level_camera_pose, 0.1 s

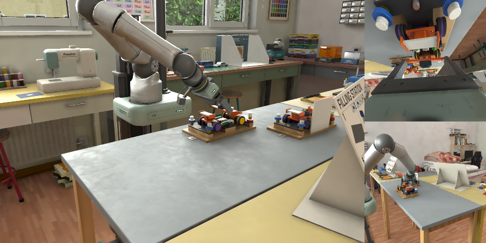R 137 274 1019, 59 71 38, -54 0 84, 99. Camera 373, 0 31 95, 100 0 0
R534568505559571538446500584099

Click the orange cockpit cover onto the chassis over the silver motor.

R535574506561566544441500581089
